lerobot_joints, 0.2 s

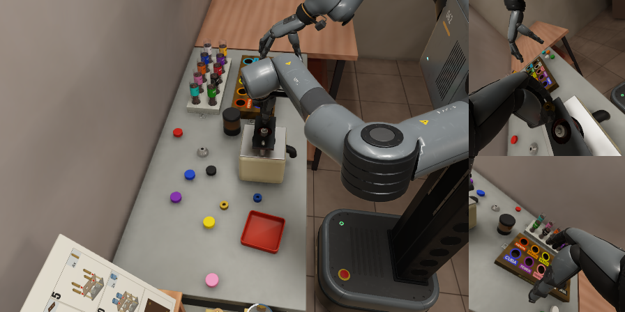R joints 47 100 -70 141 38 -50 79, 488 -260 997, 1 0 -100, 100 -1 1, 96, tips 17 -13 122, 29 106 123, 6 107 125, -18 107 121. L joints 78 55 -81 110 103 -45 -27, 509 0 977, 0 2 -100, -1 100 2, 16, tips 16 -29 124, 25 -62 124, 6 -62 124, -13 -41 58. Torso joints 703. Base. Camera 472 716 1642, 12 -64 -76, -99 -16 -2
{"right_j1.pos": 47.3, "right_j2.pos": 99.8, "right_j3.pos": -70.2, "right_j4.pos": 140.5, "right_j5.pos": 37.9, "right_j6.pos": -50.3, "right_j7.pos": 79.1, "right_grip.pos": 100, "right_thumb_x.pos": 16.9, "right_thumb_y.pos": -12.7, "right_thumb_z.pos": 121.9, "right_index_x.pos": 29.1, "right_index_y.pos": 106.0, "right_index_z.pos": 123.5, "right_middle_x.pos": 5.6, "right_middle_y.pos": 107.0, "right_middle_z.pos": 124.6, "right_ring_x.pos": -18.0, "right_ring_y.pos": 106.8, "right_ring_z.pos": 121.1, "left_j1.pos": 77.8, "left_j2.pos": 55.1, "left_j3.pos": -81.3, "left_j4.pos": 109.6, "left_j5.pos": 102.9, "left_j6.pos": -45.1, "left_j7.pos": -26.8, "left_grip.pos": 17, "left_thumb_x.pos": 15.9, "left_thumb_y.pos": -29.2, "left_thumb_z.pos": 123.5, "left_index_x.pos": 24.9, "left_index_y.pos": -62.5, "left_index_z.pos": 124.1, "left_middle_x.pos": 5.6, "left_middle_y.pos": -61.8, "left_middle_z.pos": 123.8, "left_ring_x.pos": -13.4, "left_ring_y.pos": -41.1, "left_ring_z.pos": 58.0, "t1.pos": 702.7, "forward.pos": 0.0, "left.pos": 0.0, "turn_left.pos": 0.0}

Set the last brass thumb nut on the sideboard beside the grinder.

{"right_j1.pos": 47.4, "right_j2.pos": 99.6, "right_j3.pos": -70.2, "right_j4.pos": 140.3, "right_j5.pos": 38.1, "right_j6.pos": -50.4, "right_j7.pos": 78.9, "right_grip.pos": 100, "right_thumb_x.pos": 16.8, "right_thumb_y.pos": -12.7, "right_thumb_z.pos": 121.9, "right_index_x.pos": 29.1, "right_index_y.pos": 105.9, "right_index_z.pos": 123.5, "right_middle_x.pos": 5.6, "right_middle_y.pos": 107.0, "right_middle_z.pos": 124.6, "right_ring_x.pos": -18.0, "right_ring_y.pos": 106.8, "right_ring_z.pos": 121.1, "left_j1.pos": 79.4, "left_j2.pos": 58.5, "left_j3.pos": -88.1, "left_j4.pos": 117.3, "left_j5.pos": 80.9, "left_j6.pos": -36.7, "left_j7.pos": 6.4, "left_grip.pos": 2, "left_thumb_x.pos": 18.9, "left_thumb_y.pos": -47.2, "left_thumb_z.pos": 118.4, "left_index_x.pos": 24.0, "left_index_y.pos": -55.3, "left_index_z.pos": 122.0, "left_middle_x.pos": 5.6, "left_middle_y.pos": -54.7, "left_middle_z.pos": 120.9, "left_ring_x.pos": -13.2, "left_ring_y.pos": -41.1, "left_ring_z.pos": 57.9, "t1.pos": 702.5, "forward.pos": 0.0, "left.pos": 0.0, "turn_left.pos": 0.0}
